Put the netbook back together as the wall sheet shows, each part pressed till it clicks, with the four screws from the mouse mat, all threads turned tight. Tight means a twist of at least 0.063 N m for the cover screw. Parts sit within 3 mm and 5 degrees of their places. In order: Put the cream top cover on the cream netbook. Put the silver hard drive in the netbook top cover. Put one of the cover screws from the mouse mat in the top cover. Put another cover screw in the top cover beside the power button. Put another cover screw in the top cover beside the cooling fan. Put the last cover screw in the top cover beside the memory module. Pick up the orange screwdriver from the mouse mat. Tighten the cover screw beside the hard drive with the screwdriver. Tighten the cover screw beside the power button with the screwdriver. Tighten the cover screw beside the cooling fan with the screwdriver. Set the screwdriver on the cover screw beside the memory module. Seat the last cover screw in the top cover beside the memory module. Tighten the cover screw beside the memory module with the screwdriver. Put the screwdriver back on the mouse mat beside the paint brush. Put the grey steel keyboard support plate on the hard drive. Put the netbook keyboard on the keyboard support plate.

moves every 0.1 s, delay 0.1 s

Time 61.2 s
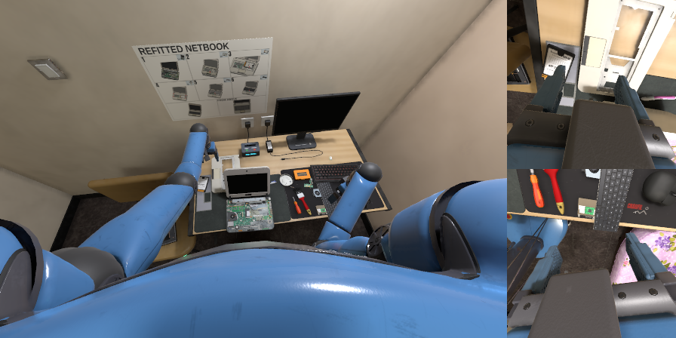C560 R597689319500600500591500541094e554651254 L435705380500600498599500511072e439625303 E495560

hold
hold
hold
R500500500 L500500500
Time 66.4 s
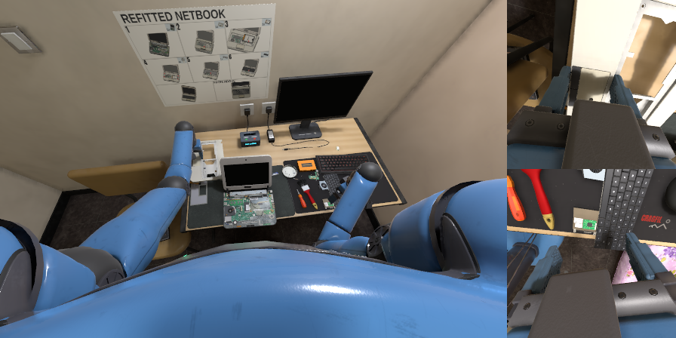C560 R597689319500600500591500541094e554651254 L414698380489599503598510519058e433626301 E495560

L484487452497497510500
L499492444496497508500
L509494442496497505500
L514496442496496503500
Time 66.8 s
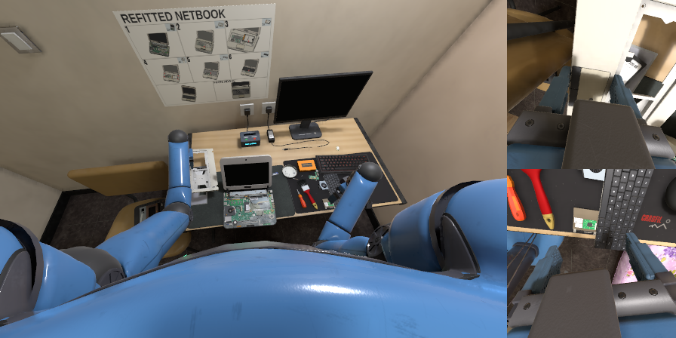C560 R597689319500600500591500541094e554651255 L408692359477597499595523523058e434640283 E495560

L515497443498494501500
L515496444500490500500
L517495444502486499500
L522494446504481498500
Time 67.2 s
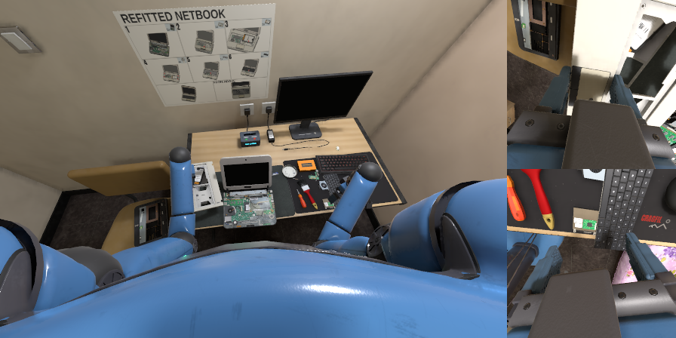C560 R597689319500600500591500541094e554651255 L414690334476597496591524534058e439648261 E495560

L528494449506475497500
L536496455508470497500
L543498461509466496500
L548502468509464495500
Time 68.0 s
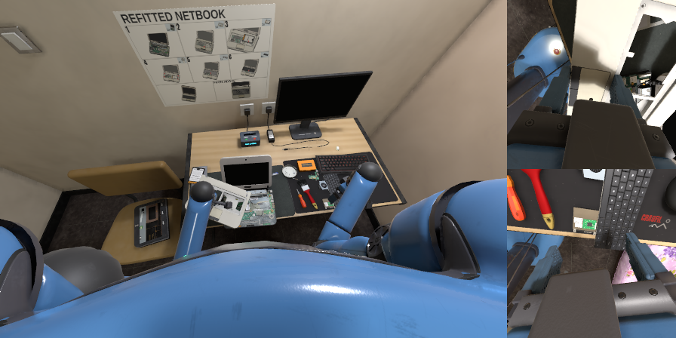C560 R597689319500600500591500541094e554651255 L450690302487599501527502596058e439650226 E495560

L558515490502480494500
L559516494501485493500
L557516497500488493500
L548517498499492495500
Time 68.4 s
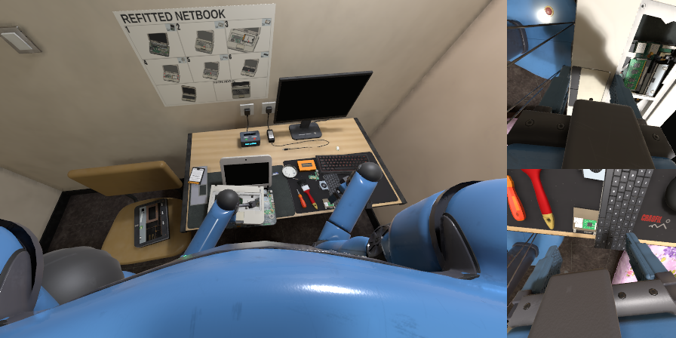C560 R597689319500600500591500541094e554651255 L475697298495600501499499600058e436650229 E495560

L537517499499495496500
L521514499
L507510499500499498500
L501506500
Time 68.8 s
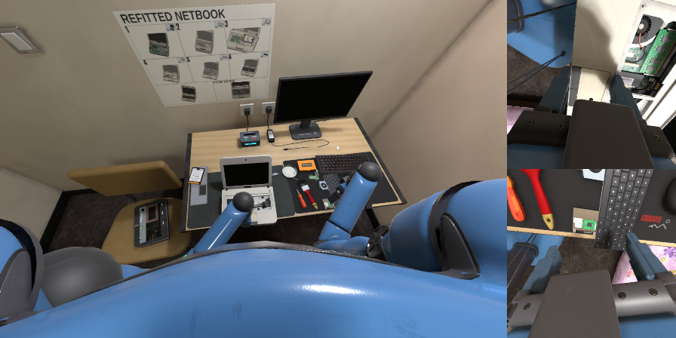C560 R597689319500600500591500541094e554651254 L487703297499600500492500600058e438651235 E495560

L500502500
hold
hold
hold
L501502500501500500500
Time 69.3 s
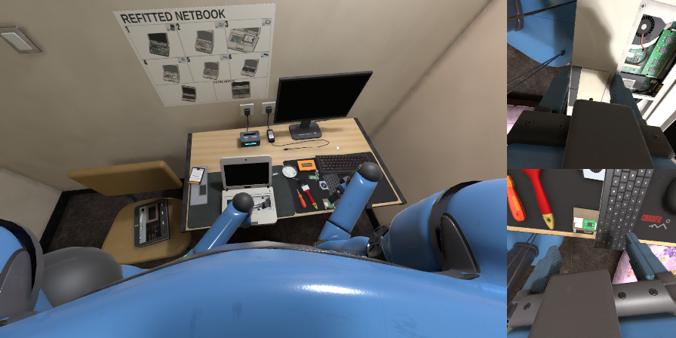C560 R597689319500600500591500541094e554651255 L488704297500600500492500600058e438651235 E495560

L501505500502501500500
L500506500
L500505500
L500503500
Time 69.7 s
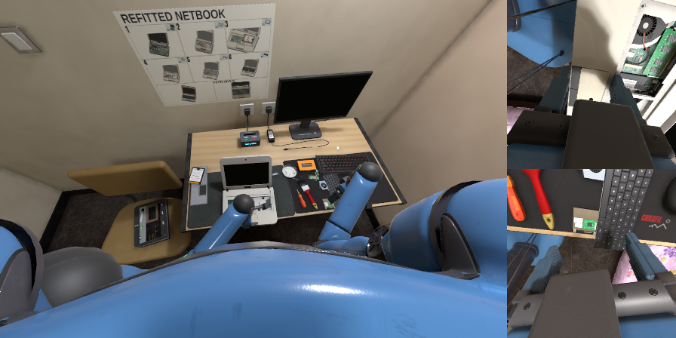C560 R597689319500600500591500541094e554651255 L488706297500600501493499600058e438651235 E495560

hold
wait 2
L500500500
L500501500
L500503500500499500500
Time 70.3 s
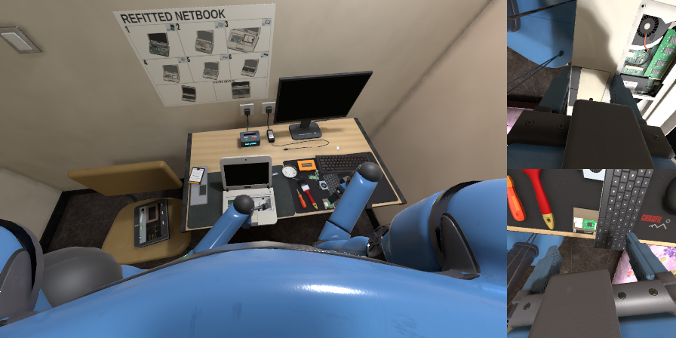C560 R597689319500600500591500541094e554651255 L488707297499600502493498600058e438651234 E495560

L500504499
L500504500499500500500
L499504500
hold
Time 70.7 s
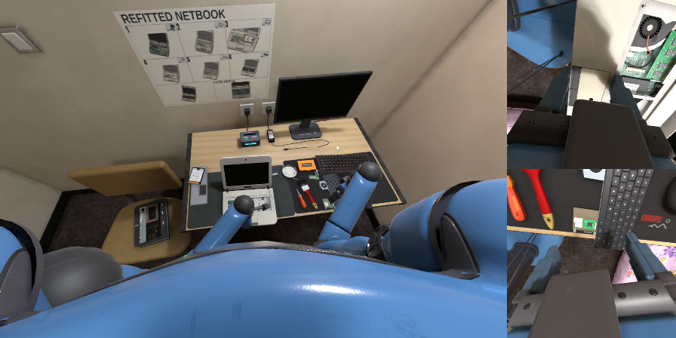C560 R597689319500600500591500541094e554651255 L488708297499600501492499600058e438651235 E495560

L500499501
hold
hold
hold
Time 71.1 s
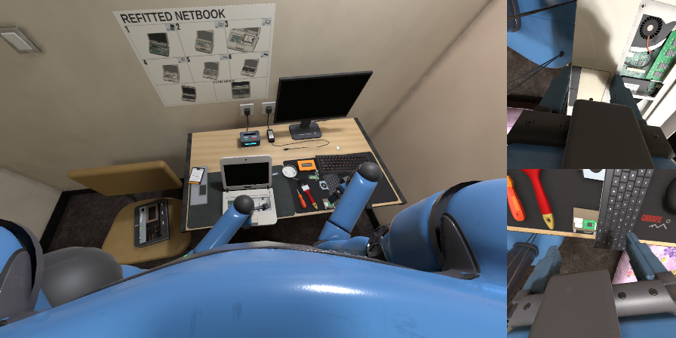C560 R597689319500600500591500541094e554651255 L488708297499600501492499600058e438651234 E495560

hold
hold
L500500501500500500510
L500500501500500500508
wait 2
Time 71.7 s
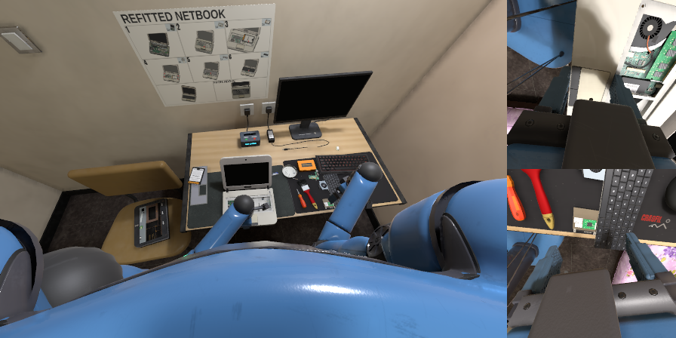C560 R597689319500600500591500541094e554651255 L488708297499600501492499600058e438651235 E495560

L500500500
hold
hold
hold
L500493500500500500522
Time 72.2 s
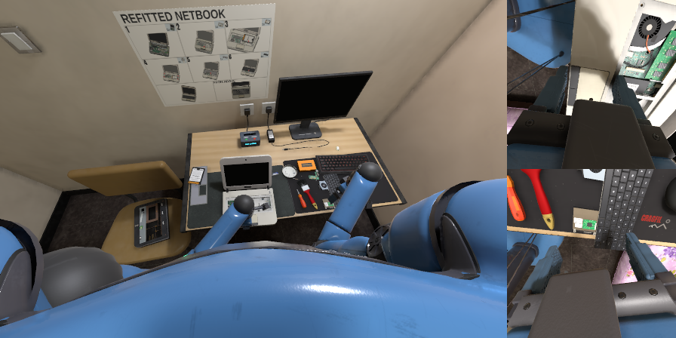C560 R597689319500600500591500541094e554651255 L488708297499600501492499600066e438651235 E495560

L497486502500502500500
L485486510499507501500
L471490519498513501500
L461493526497518501500
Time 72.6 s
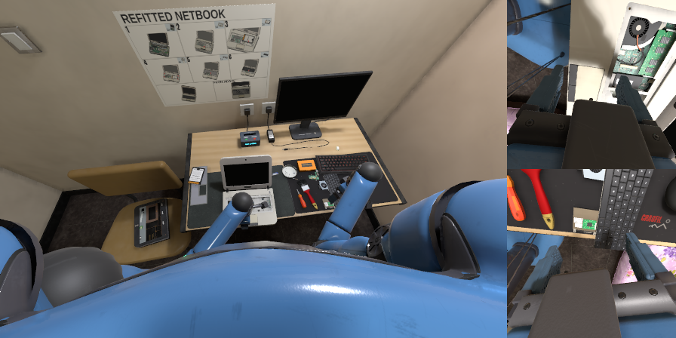C560 R597689319500600500591500541094e554651255 L485704299499600500497500600085e438651235 E495560

L455495529496521501500
L452496529496522501500
L452495529497523500500
L453496530497524500500
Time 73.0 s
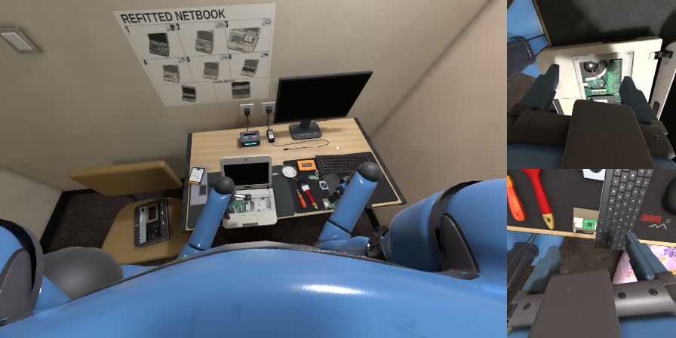C560 R597689319500600500591500541094e554651255 L466701311498600495527505596088e442651239 E495560

L454497532498525500500
L456499534498526499500
L458500537498528499500
L463501542499530498500
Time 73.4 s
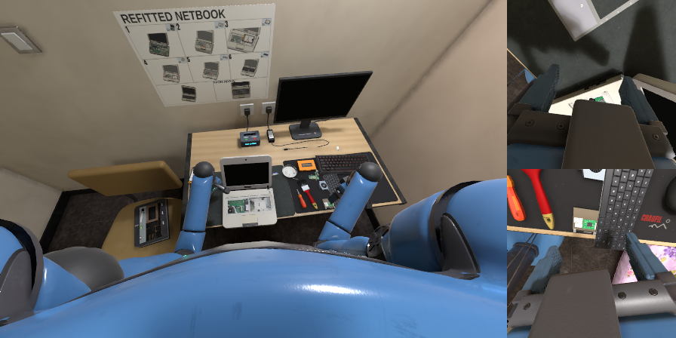C560 R597689319500600500591500541094e554651255 L446700326497600492561508579088e442650251 E495560

L468502546499531497500
L471503548499532496500
L473504549500532496500
L474507550501533497500
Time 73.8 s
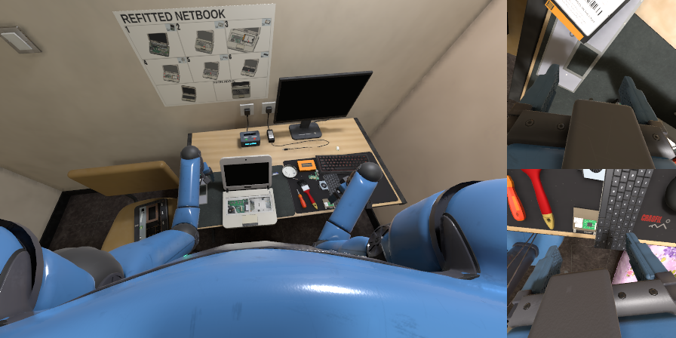C560 R597689319500600500591500541094e554651255 L431701345499600491590505543088e439646271 E495560

L474509547502534498500
L479507537502528498500
L485505525502519499500
L492503512502510500500
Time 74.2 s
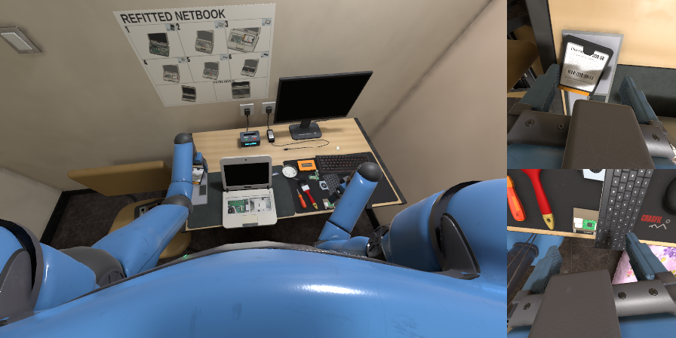C560 R597689319500600500591500541094e554651254 L420705364500600492600500497088e434635290 E495560

hold
L501500500
hold
L500501501
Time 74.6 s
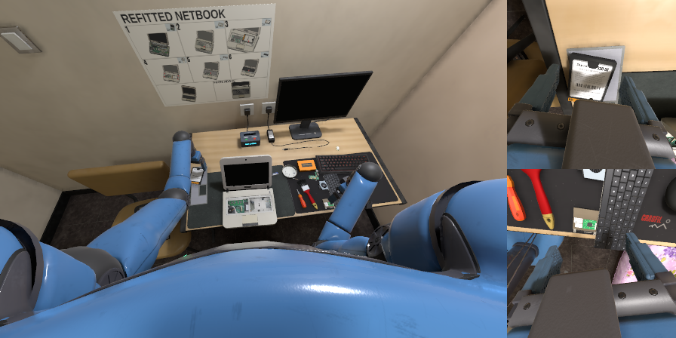C560 R597689319500600500591500541094e554651255 L418705367499600494599500488088e432633293 E495560

L501508500
L501515500
L501514500500501500500
L500510500
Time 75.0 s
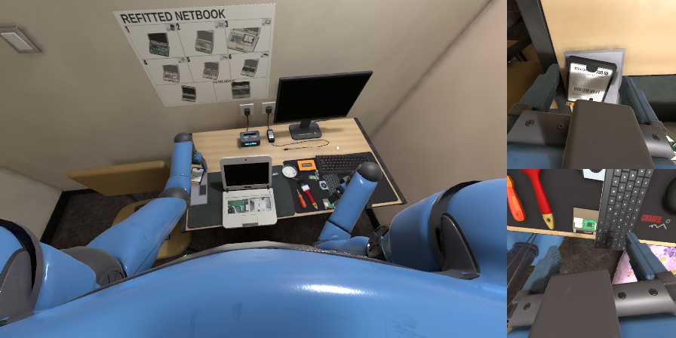C560 R597689319500600500591500541094e554651255 L419709367499600494599500488088e432632294 E495560

hold
hold
hold
hold
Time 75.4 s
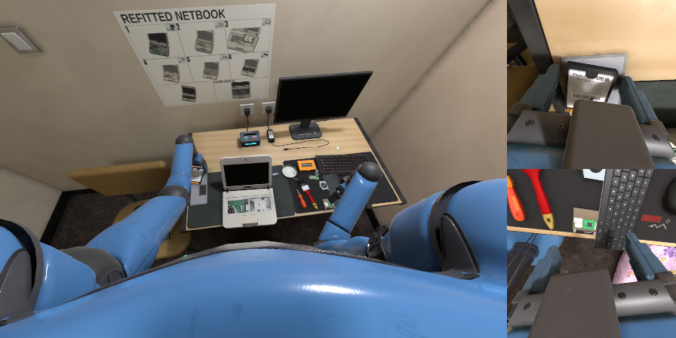C560 R597689319500600500591500541094e554651255 L419712368499600494599500487088e432631295 E495560

L500500500500500500462
hold
hold
hold
hold
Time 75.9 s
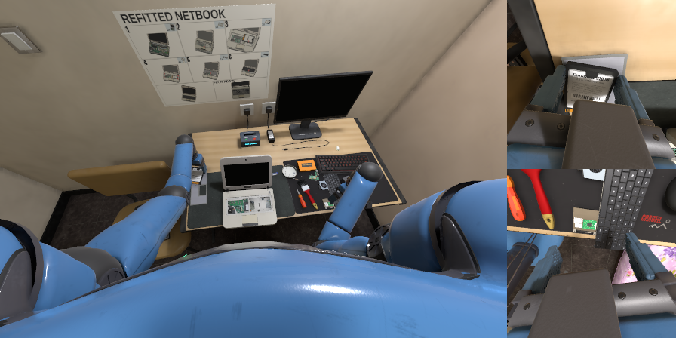C560 R597689319500600500591500541094e554651255 L419712368499600494599500487069e432631295 E495560

L500500499
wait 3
L500493500
L502485498
L511481487499504500500
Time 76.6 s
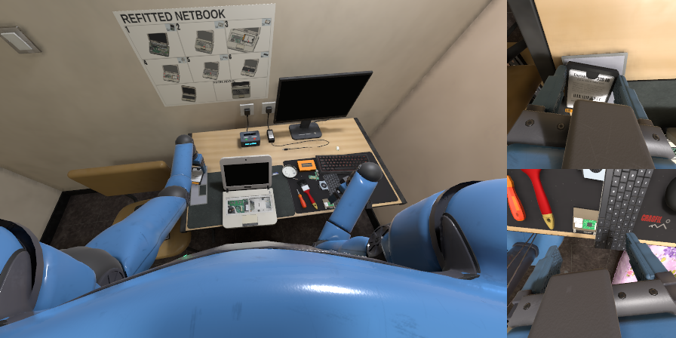C560 R597689319500600500591500541094e554651255 L419711367499600494599500487069e432632295 E495560

L521480473498508500500
L527482462497510500500
L531485456497512499500
L533488455497513499500
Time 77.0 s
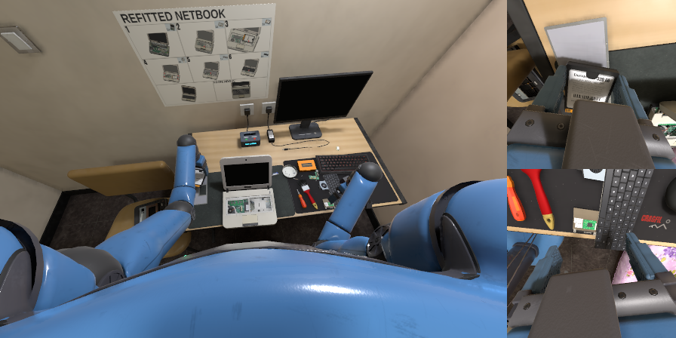C560 R597689319500600500591500541094e554651255 L426703357498600492597500478069e437640282 E495560

L535490457497513499500
L538491460497513499500
L542492464497513499500
L546494469498515499500
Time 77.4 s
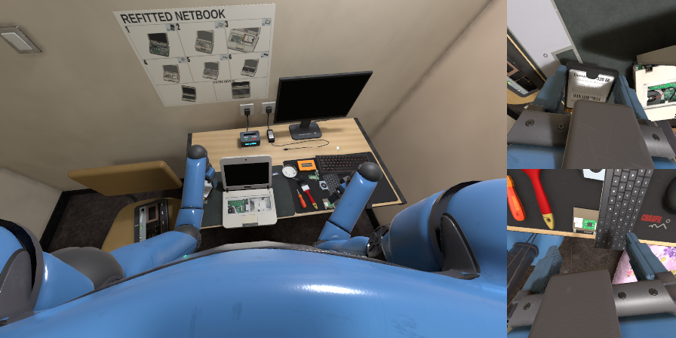C560 R597689319500600500591500541094e554651255 L442698338497599489591498459069e442647265 E495560

L549496474499517499500
L552499479500519498500
L554501484501522497500
L556503488501525496500
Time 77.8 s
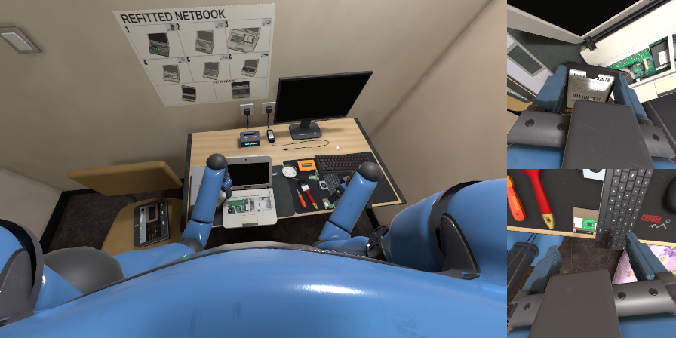C560 R597689319500600500591500541094e554651255 L463696327495599489578497437069e446649256 E495560

L556504491502527496500
L556505493502527496500
L557505493503527496500
L557504493503527497500
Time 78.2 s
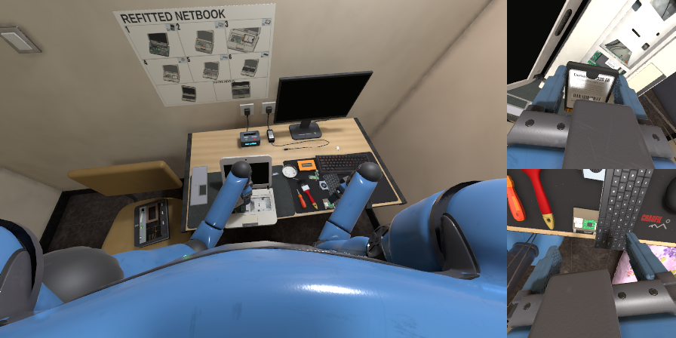C560 R597689319500600500591500541094e554651255 L487698322497600494548496412069e451649256 E495560

L555504492504525497500
L544507493503519498500
L531510495502513499500
L517511497501507499500
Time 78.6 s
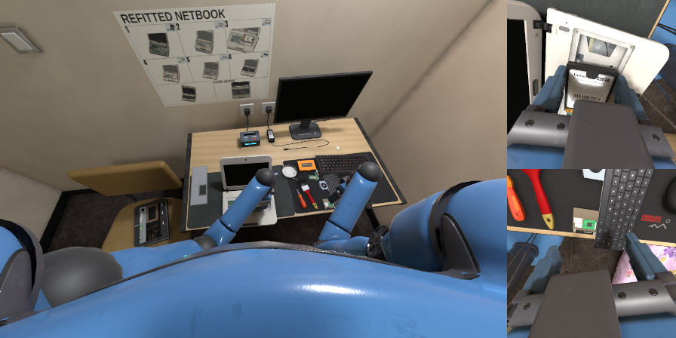C560 R597689319500600500591500541094e554651255 L509700319499600499514500401069e458648258 E495560

L505509499
L500505500
hold
hold
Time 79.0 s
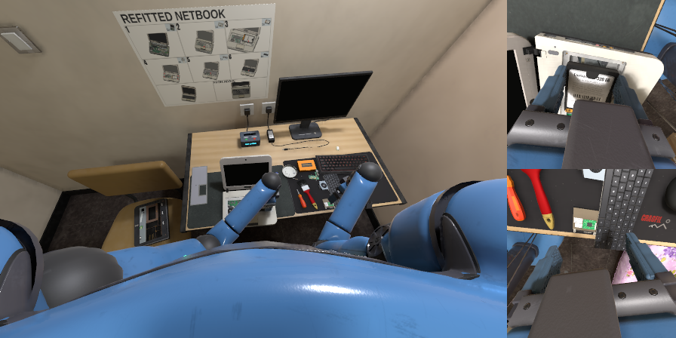C560 R597689319500600500591500541094e554651255 L513704318500600500508500400069e459647259 E495560

hold
L500503499
L501506498500501500500
L501506498
L500504499
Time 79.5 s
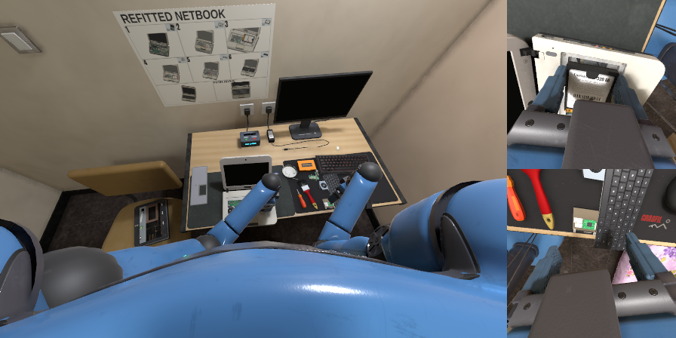C560 R597689319500600500591500541094e554651255 L514706317500600500507500400069e459647259 E495560

hold
hold
hold
L500500501
L500500501501499499500
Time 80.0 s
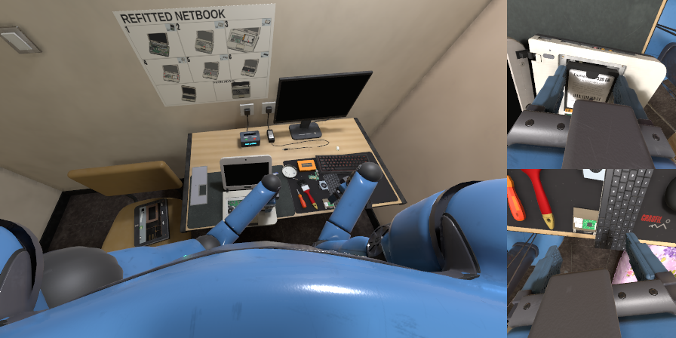C560 R597689319500600500591500541094e554651255 L514707317500600500507500400069e459647258 E495560

hold
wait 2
L500500500500500500510
L500500500500500500507
hold
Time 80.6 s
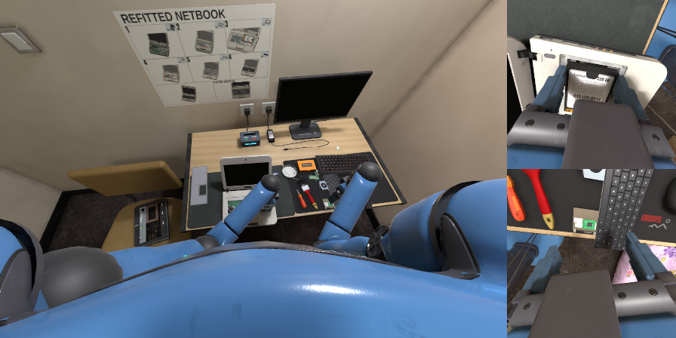C560 R597689319500600500591500541094e554651255 L514707318501600501508501400069e459647258 E495560

hold
hold
hold
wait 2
L491499499500500500470
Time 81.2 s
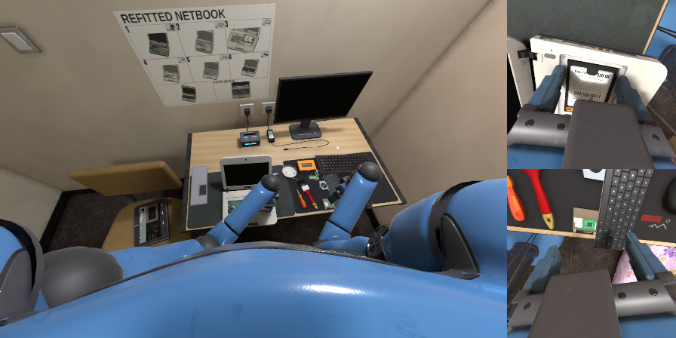C560 R597689319500600500591500541094e554651255 L514707318501600501508501400076e459647258 E495560

L483499498499500501500
L482500498
L485501499
L491501500500501500500
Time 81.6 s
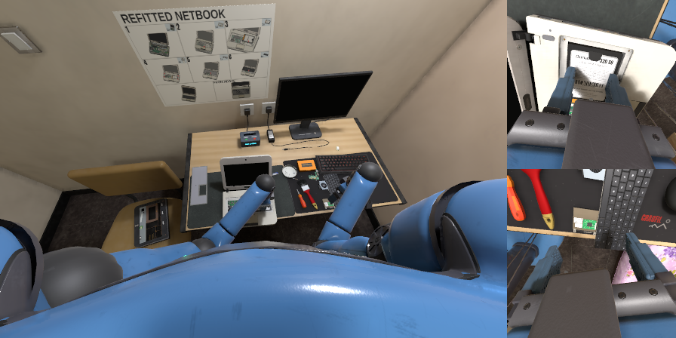C560 R597689319500600500591500541094e554651255 L507707317500600500508500400046e456648256 E495560

hold
hold
hold
L500501500
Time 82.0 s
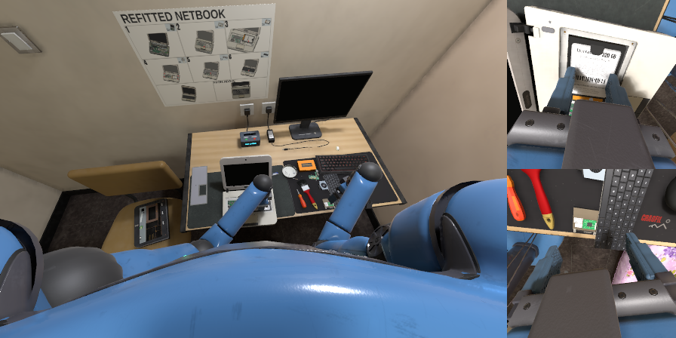C560 R597689319500600500591500541094e554651255 L506707317500600500507500400046e455649255 E495560

L500502500
L500502500
L500503499
L500504499
